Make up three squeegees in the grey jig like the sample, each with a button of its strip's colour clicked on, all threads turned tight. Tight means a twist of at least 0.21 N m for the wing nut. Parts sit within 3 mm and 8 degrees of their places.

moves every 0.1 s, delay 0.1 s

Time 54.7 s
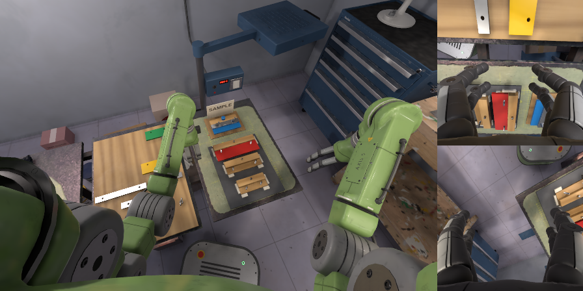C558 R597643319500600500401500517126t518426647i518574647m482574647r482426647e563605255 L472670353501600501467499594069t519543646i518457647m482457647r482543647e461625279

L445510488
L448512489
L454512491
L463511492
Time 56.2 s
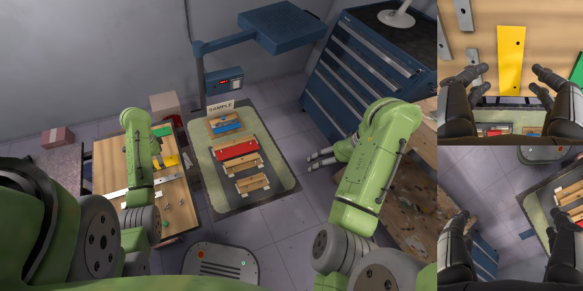C558 R597643319500600500401500517126t518426647i518574647m482574647r482426647e563605255 L439678347500600500467500594069t519543646i518457647m482457647r482543647e453630272

hold
hold
L499508500t500495500i500505500m500505500r500495500
L499516500
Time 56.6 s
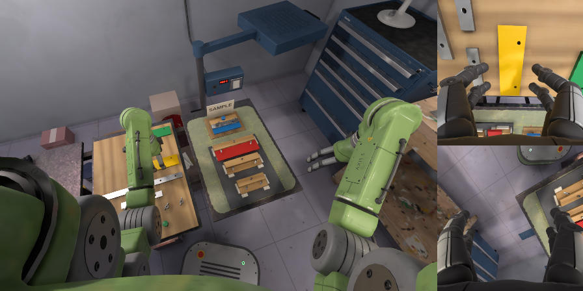C558 R597643319500600500401500517126t518426647i518574647m482574647r482426647e563605255 L440678347500600500467499594069t519542646i518457647m482458647r482542647e453630272

L499519500t500495500i500505500m500505500r500495500
L500516500t500495500i500505500m500505500r500495500
L500513500t500495500i500505500m500505500r500495500
L500511499t500495500i500505500m500505500r500495500
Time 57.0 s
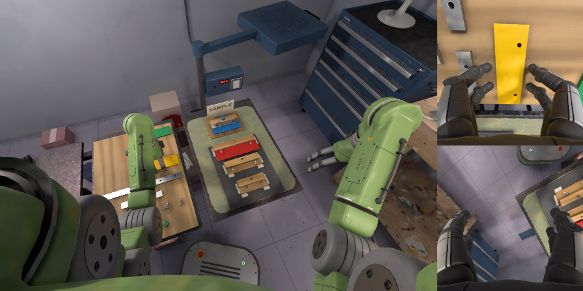C558 R597643319500600500401500517126t518426647i518574647m482574647r482426647e563605255 L439686347500600500467500594056t519535646i518464647m482464647r482536647e453632272

Lt500495500i500505500m500505500r500495500
L500501499t500495500i500505500m500505500r500495500
Lt499500500i500501500m500501500r500495500
Lt500495499i500508498m500509498r500492498
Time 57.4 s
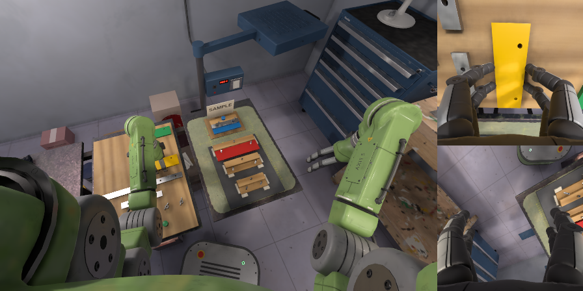C558 R597643319500600500401500517126t518426647i518574647m482574647r482426647e563605255 L439688347500600500467500594048t519531647i518467647m482467647r482532647e453633272

Lt500485496i500523494m500523494r500478494
Lt500475492i500535487m500535487r500466487
Lt500474491i500536486m500537486r500464486
Lt500476492i500534487m500535487r500466487
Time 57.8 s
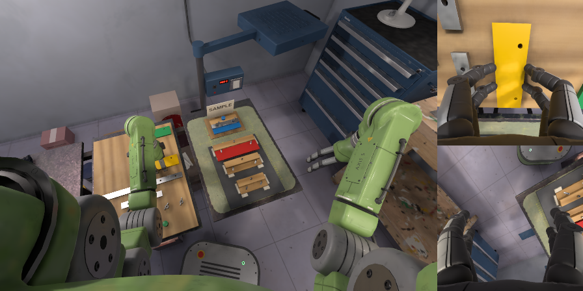C558 R597643319500600500401500517126t518426647i518574647m482574647r482426647e563605255 L439687348500600501467499594035t518525645i518473645m482473645r482526646e453633272

Lt500483494i500529489m500529489r500470488
Lt500482493i500530488m500530488r500469487
Lm500531487r500468486
L500503498
L500501498
L500498498
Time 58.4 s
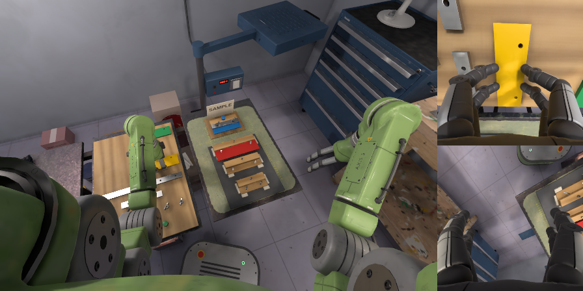C558 R597643320500600500401500517126t518426647i518574647m482574647r482426647e563606255 L439687348500600501467499594034t518524645i518474645m482474645r482527646e453633272

L500489499
L501478499e500497504
L508468498
L518464496
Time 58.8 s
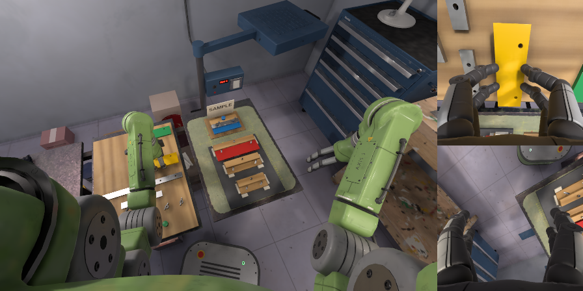C558 R597643319500600500401500517126t518426647i518574647m482574647r482426647e563605255 L440681347500600501467499594034t518524645i518474645m482474645r482526646e453632272

L533471494
L545484493
L552492492
L553495492
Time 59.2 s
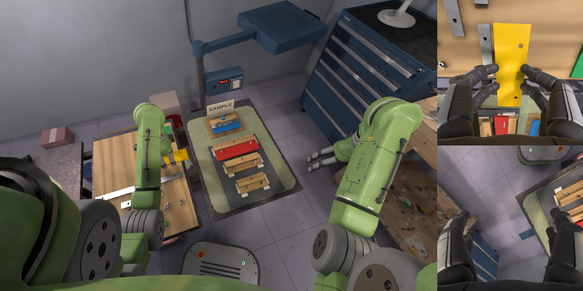C558 R597642319500600500401500517126t518426647i518574647m482574647r482426647e563605255 L454671345499600501467499594034t518524645i518474645m482474645r482526646e456628270

L554496491
L553497491
L553497491
L554498491
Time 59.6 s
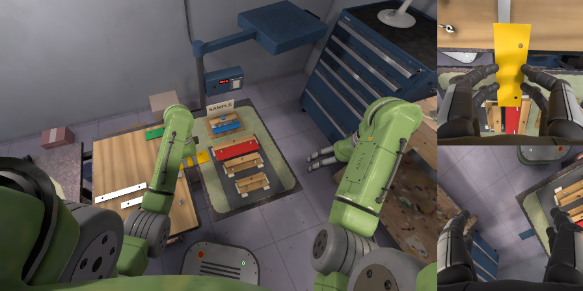C558 R597643319500600500401500517126t518426647i518574647m482574647r482426647e563605255 L476670342499600501467499594034t518524645i518474645m482474645r482526646e459626268

L554499492
L553501492
L553502492e516499510
L553503491e518500511
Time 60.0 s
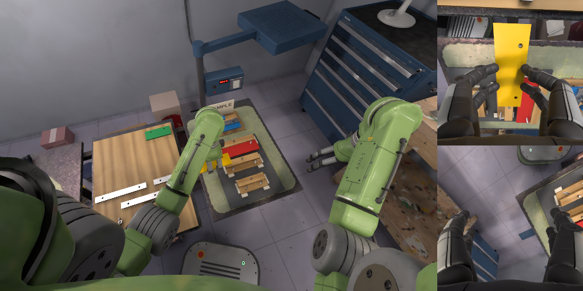C558 R597643319500600500401500517126t518426647i518574647m482574647r482426647e563605255 L499670338499600500467499594034t518524645i518474645m482474645r482526646e464624271

L552504491e520498511
L551505492e521497511
Re500500501 L547506492e521498511
L542505493
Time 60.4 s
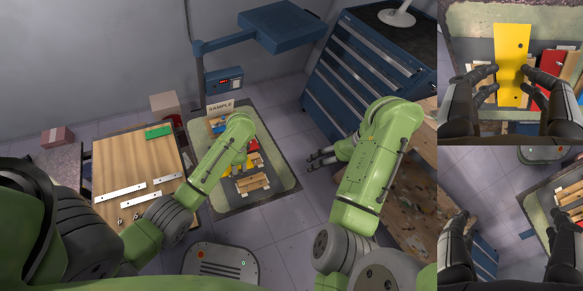C558 R597642319500600500401500517126t518426647i518574647m482574647r482426647e563605255 L520672335499600500467499594034t518524645i518474645m482474645r482526646e472623275

L533504494
L524503496
L514502497
L508500498
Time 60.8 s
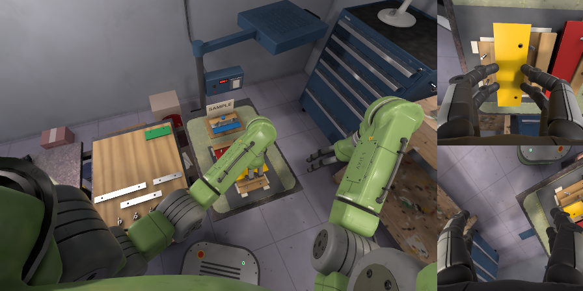C558 R597642319500600500401500517126t518426647i518574647m482574647r482426647e563605255 L533674333499600500467499594034t518524645i518474645m482474645r482526646e479622278

L503500498
hold
hold
hold
hold
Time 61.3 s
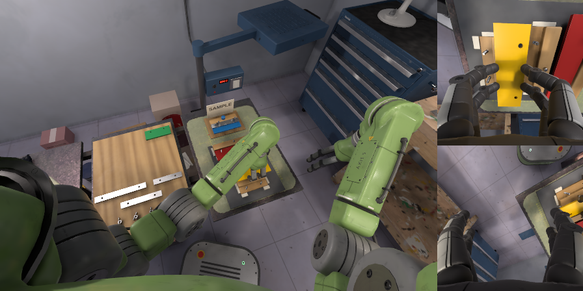C558 R597642319500600500401500517126t518426647i518574647m482574647r482426647e563605255 L535674333500600500467500594034t518524645i518474645m482474645r482526646e481622278

hold
L498499500
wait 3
L496500507
L493501514
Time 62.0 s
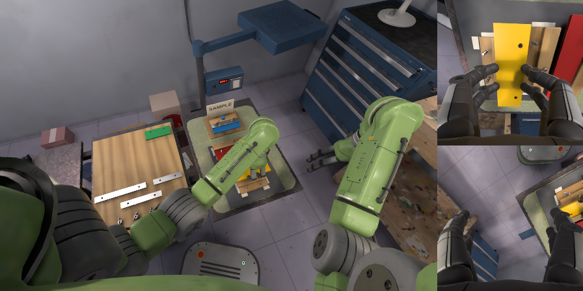C558 R597642319500600500401500517126t518426647i518574647m482574647r482426647e563605255 L535674333500600500467500594034t518524645i518474645m482474645r482526646e481622278

L493502515
L494503512
L495503509
L496503506
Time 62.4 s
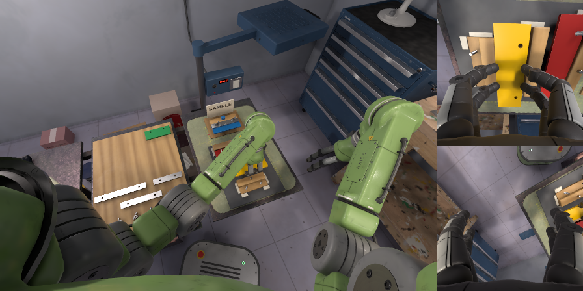C558 R597642319500600500401500517126t518426647i518574647m482574647r482426647e563605255 L533675338500600500467500594034t518524645i518474645m482474645r482526646e481621281

L498503502
L499504500
L499505499
L499505499
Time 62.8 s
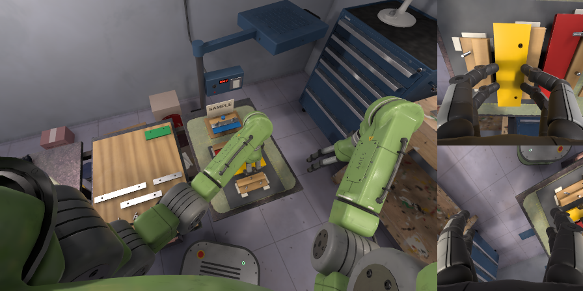C558 R597642319500600500401500517126t518426647i518574647m482574647r482426647e563605255 L532677340500600500467500594034t518524645i518474645m482474645r482526646e481622282

L499503499
L499501499
hold
hold
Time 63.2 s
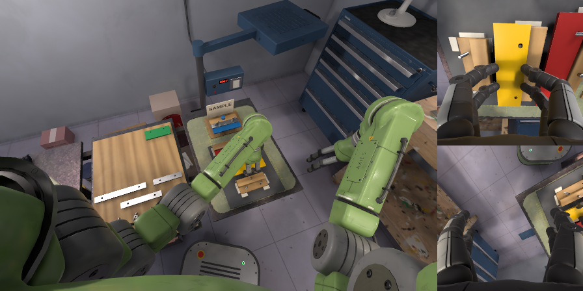C558 R597642319500600500401500517126t518426647i518574647m482574647r482426647e563605255 L532679340500600500467500594034t518524645i518474645m482474645r482526646e481623282

L499502499
L499505499
L499507500
L499506500
L499504499
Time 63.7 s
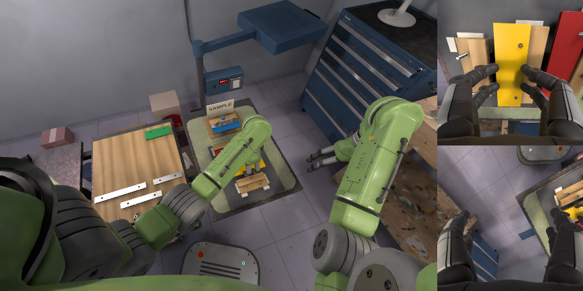C558 R597642319500600500401500517126t518426647i518574647m482574647r482426647e563605255 L532681340500600500467500594034t518524645i518474645m482474645r482526646e481623282

hold
L499499499
hold
Lr500468487
Lt500490496i500520493m500521493r500478492
L499498499t500506501i500500499m500500499r500499499
Lt500517501i500485501m500485501r500514500
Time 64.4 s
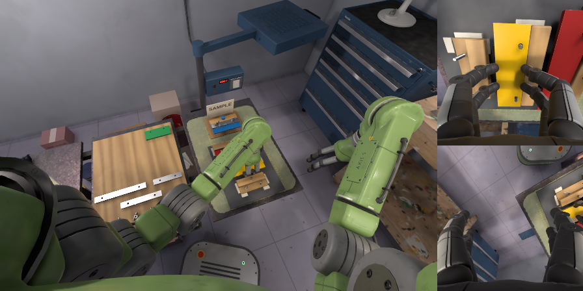C558 R597642319500600500401500517126t518426647i518574647m482574647r482426647e563605255 L532682340500600500467500594034t518524645i518474645m482474645r482526646e481623282

L499498499t500520501i500482501m500482501r500517500
L499497499t500513501r500515501
L499495499t500504500i500494500m500494500r500507500
L498487500r500502500
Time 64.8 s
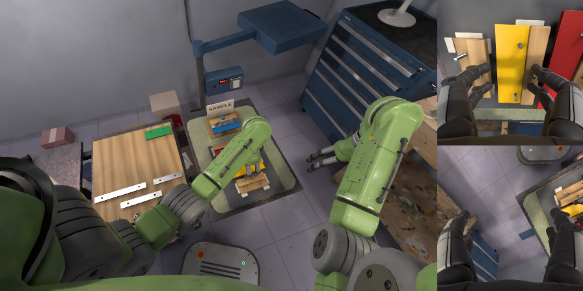C558 R597642319500600500401500517126t518426647i518574647m482574647r482426647e563605255 L532681340500600500467500594068t518542646i518459646m482459646r482541646e481623282

L494480502
L481476508
L468479514
L458485519
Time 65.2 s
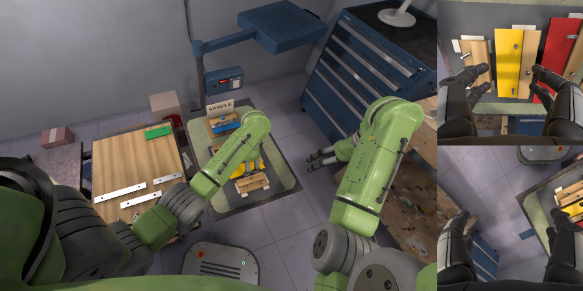C558 R597642319500600500401500517126t518426647i518574647m482574647r482426647e563605255 L529674342500600501467499594069t518543646i518458646m482457646r482543646e480621282

L453492521
L450495522
L451495523
L451496522
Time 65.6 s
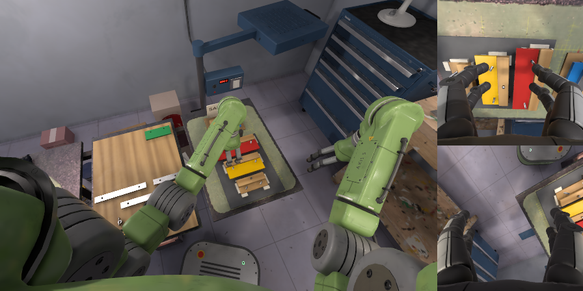C558 R597642319500600500401500517126t518426647i518574647m482574647r482426647e563605255 L510670351500600500467500594069t518543646i518458646m482457646r482543646e473621284

L451497522
L451498522
L451498522
L451499522
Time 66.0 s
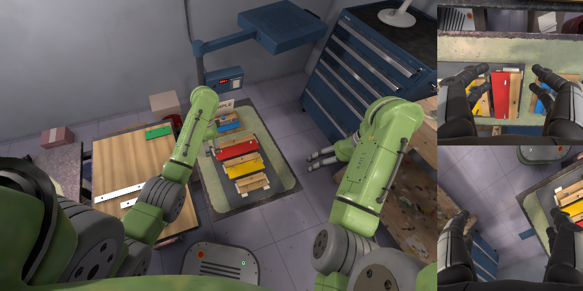C558 R597642319500600500401500517126t518426647i518574647m482574647r482426647e563605255 L490669360500600500467500594069t518543646i518458646m482457646r482543646e467621288

Re500499501 L451499522e486501517
L451501522e485500518
L451502522e485498519
Re501500501 L452505522e484498520
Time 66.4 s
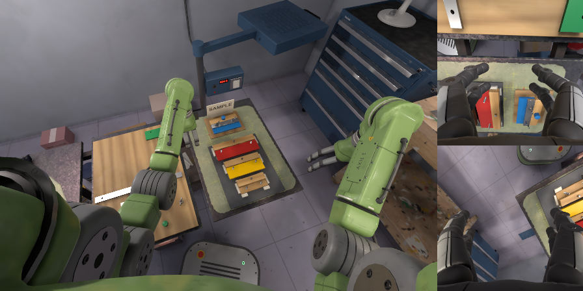C558 R597642319500600500401500517126t518426647i518574647m482574647r482426647e563605255 L470669370500600500467500594069t518543646i518458646m482457646r482543646e461620295

L452506522
L452508522
L453510521
L458510519
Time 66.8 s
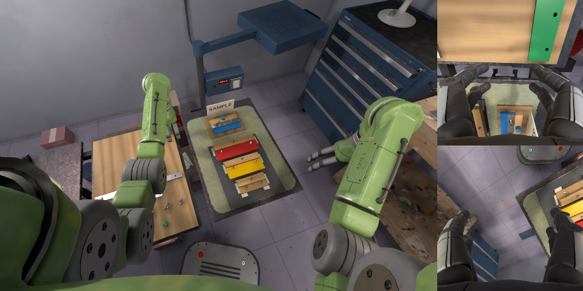C558 R597642319500600500401500517126t518426647i518574647m482574647r482426647e563605255 L450672379500600500467501594069t518543646i518458646m482457646r482543646e454619303

L463509517
L471507513
L479505510
L487504506
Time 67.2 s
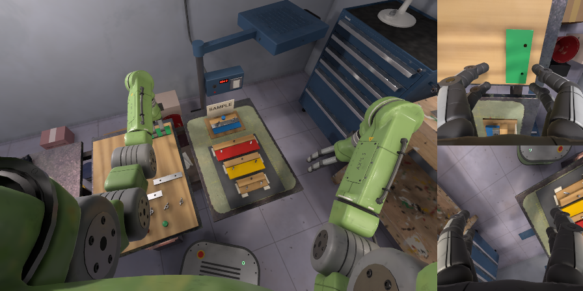C558 R597642319500600500401500517126t518426647i518574647m482574647r482426647e563605254 L434676387500600500467501595069t518543646i518458646m482457646r482543646e447615311

L493502503
L497500500
hold
hold
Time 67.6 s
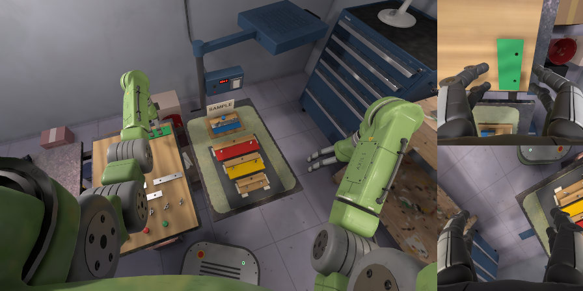C558 R597642319500600500401500517126t518426647i518574647m482574647r482426647e563605254 L430677389500600500467500594069t518543646i518458646m482457646r482543646e445614313

hold
hold
L501499499
L502499499
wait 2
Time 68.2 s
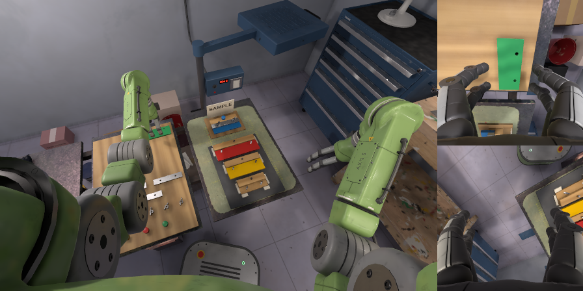C558 R597642319500600500401500517126t518426647i518574647m482574647r482426647e563605254 L430677389500600500467500594069t518543646i518458646m482457646r482543646e445614313

hold
L500507498t500495500i500505500m500505500r500495500
L500515498
L500518498t500495500i500505500m500505500r500495500
L500515499500500500500t500495500i500505500m500505500r500495500
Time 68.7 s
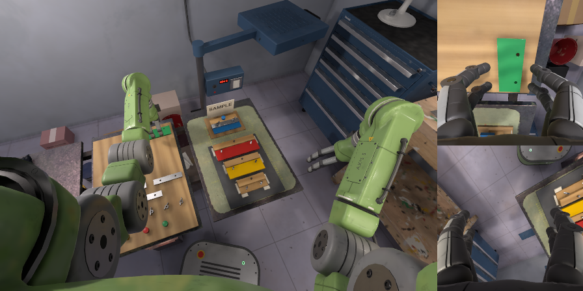C558 R597642319500600500401500517126t518426647i518574647m482574647r482426647e563605255 L430681389500600500467500594062t518539646i518461646m482461646r482540646e445614313

L500513498t500495500i500505500m500505500r500495500
L500511499t500495500i500505500m500505500r500495500
Lt500496500i500505500m500505500r500495500
Lt500496500i500505500m500505500r500495500
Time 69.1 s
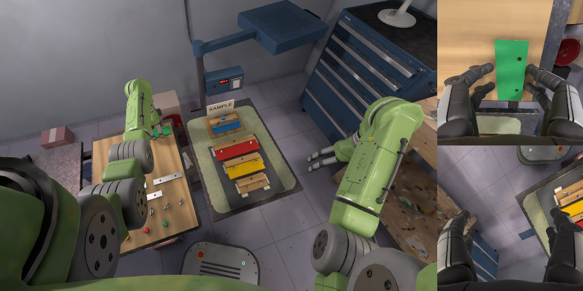C558 R597642319500600500401500517126t518426647i518574647m482574647r482426647e563605254 L430687389500600500467500594051t518533646i518466646m482466646r482534646e445615313

Lt500501500i500500501m500500501r500495500
L500500498t500496499i500507499m500507499r500493499
Lt500486496i500521494m500522494r500480494
Lt500476493i500534488m500534488r500467488
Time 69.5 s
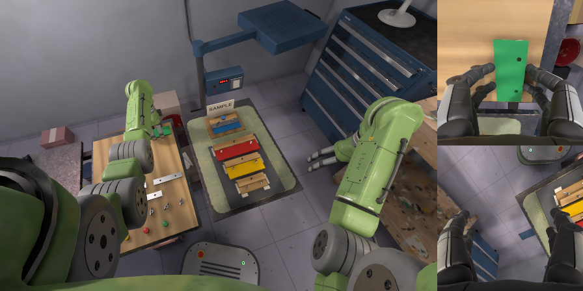C558 R597642319500600500401500517126t518426647i518574647m482574647r482426647e563605254 L430687389500600500467500594048t518532646i518468647m482468647r482531647e445615313

Lt500475492i500536486m500536486r500464486
Lt500480493i500530489m500531488r500471489
Lt500483494i500528489m500528489r500470489
Lt500482494i500529489m500529488r500469488
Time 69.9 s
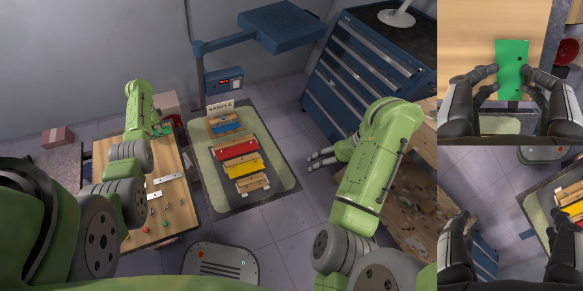C558 R597642319500600500401500517126t518426647i518574647m482574647r482426647e563605255 L430686389500600501467499594034t518524645i518475645m482474645r482527646e445615314

L501503498t500482493i500530488m500530487r500468487
L501502498
L501501498
L501498498
L501488498
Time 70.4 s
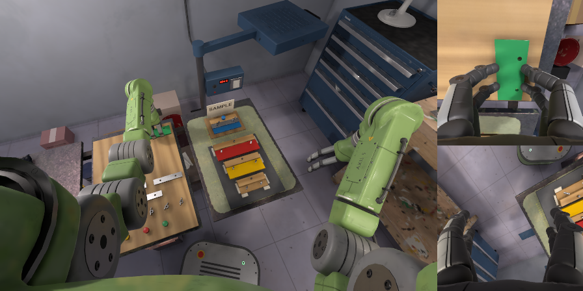C558 R597642319500600500401500517126t518426647i518574647m482574647r482426647e563605255 L430686389500600500467500594034t518524645i518475645m482474645r482527646e445615313

L502476498
L509465493
L520463484
L537472473
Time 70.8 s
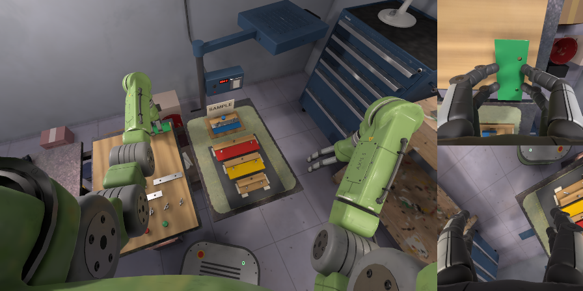C558 R597642319500600500401500517126t518426647i518574647m482574647r482426647e563605254 L433676387500600501467499594034t518524645i518475645m482474645r482527646e446615311

L550484464
L558493459
L558495459
L558497459
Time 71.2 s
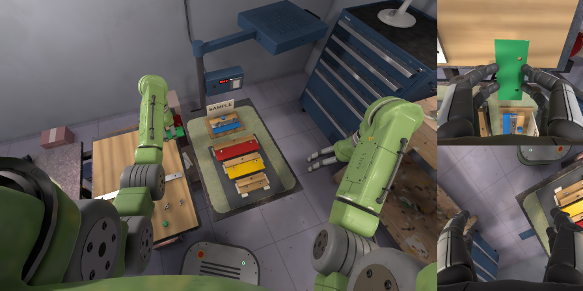C558 R597642319500600500401500517126t518426647i518574647m482574647r482426647e563605255 L453670373499600501467499594034t518524645i518475645m482474645r482527646e454620298

L558497459
L559498458e515506470
L558498459e513505472
L558499459e511503475
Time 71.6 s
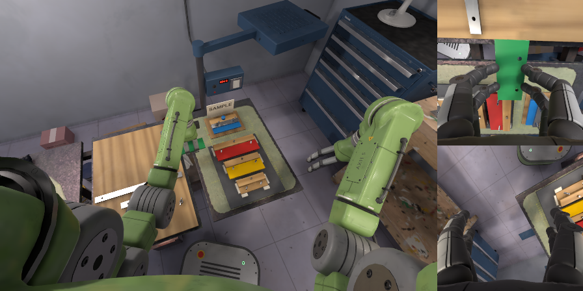C558 R597642319500600500401500517126t518426647i518574647m482574647r482426647e563605255 L477668356499600501467499594034t518524645i518475645m482474645r482527646e461623283

L559500459
L559502458
L558503458
L558504458
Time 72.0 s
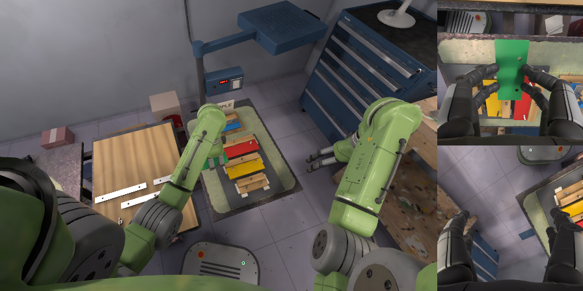C558 R597643319500600500401500517126t518426647i518574647m482574647r482426647e563605255 L500669340499600501467499594034t518524645i518475645m482474645r482527646e466625273

L557505458
L557506459
L554507461
L548506466
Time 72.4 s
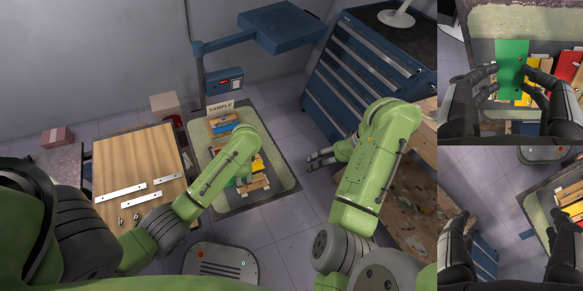C558 R597643319500600500401500517126t518426647i518574647m482574647r482426647e563605255 L524672323499600501467499594034t518524645i518475645m482474645r482527646e470624269

L540506471
L532504477
L523503482
L514502488
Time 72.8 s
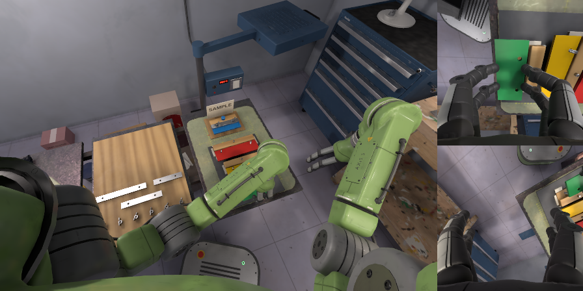C558 R597643319500600500401500517126t518426647i518574647m482574647r482426647e563605255 L539674312499600500467499594034t518524645i518475645m482474645r482527646e476623269

L508501493500501499500
L503500496
hold
hold
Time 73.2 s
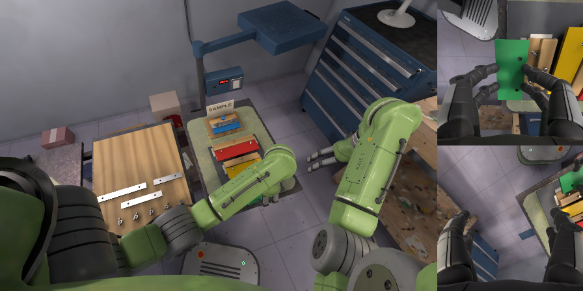C558 R597643319500600500401500517126t518426647i518574647m482574647r482426647e563606255 L543674310500600500468500595034t518524645i518475645m482474645r482527646e478623268

hold
hold
hold
L498500500
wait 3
L496500507
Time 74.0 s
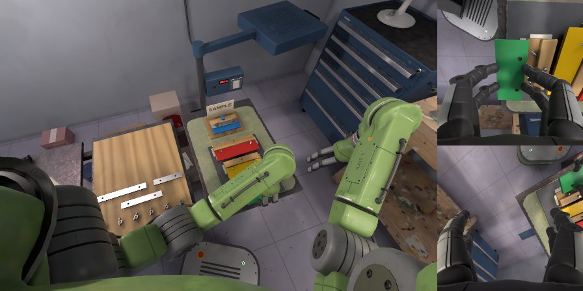C558 R597643319500600500401500517126t518426647i518574647m482574647r482426647e563606255 L542675310500600500468500595034t518524645i518475645m482474645r482527646e478623268

L494501514
L493502515500499500500
L494503512
L495504509
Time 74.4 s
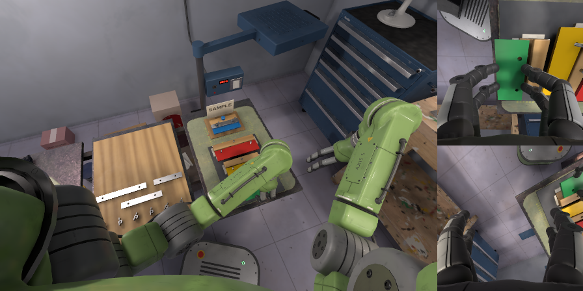C558 R597643319500600500401500517126t518426647i518574647m482574647r482426647e563606255 L541675314500600500468500595034t518524645i518475645m482474645r482527646e478623270

L497503506
L498503503
L499504500
L499505499
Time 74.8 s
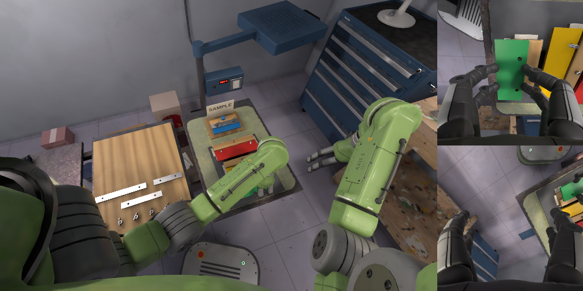C558 R597643319500600500401500517126t518426647i518574647m482574647r482426647e563606255 L540677317500600500467500594034t518524645i518475645m482474645r482527646e479624271

L499505499
L499503500
hold
hold
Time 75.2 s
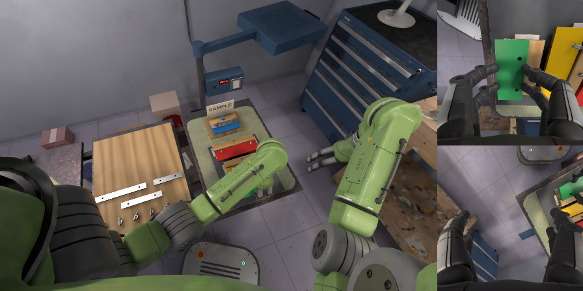C558 R597643319500600500401500517126t518426647i518574647m482574647r482426647e563606255 L540679317500600500467500594034t518524645i518475645m482474645r482527646e478624271

hold
L499503499
L499506499
L499507499
L499506499
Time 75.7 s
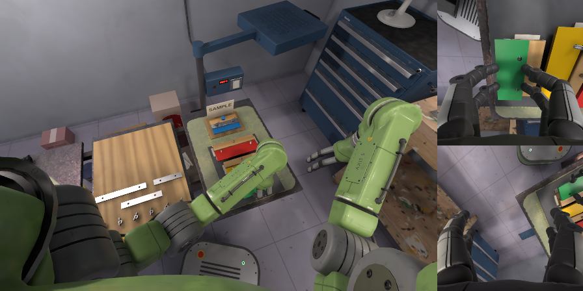C558 R597643319500600500401500517126t518426647i518574647m482574647r482426647e563606255 L540681318500600500467500594034t518524645i518475645m482474645r482527646e478625271

L499504499
hold
hold
hold
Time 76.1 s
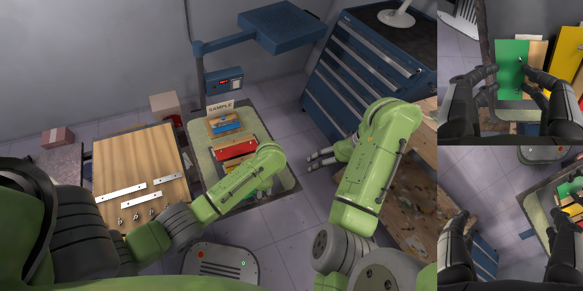C558 R597643319500600500401500517126t518426647i518574647m482574647r482426647e563605255 L540683317500600500467500594034t518524645i518475645m482474645r482527646e478625271

Lt500484494i500527489m500527489r500471489
L499498499t500493499i500514496m500515496r500484496
Lt500504501i500499500m500499500r500499500
L499498499t500508502i500493501m500493501r500505501
L499497500t500509501i500491501m500491501r500506500
L499494500t500505501i500493501m500493501r500505501
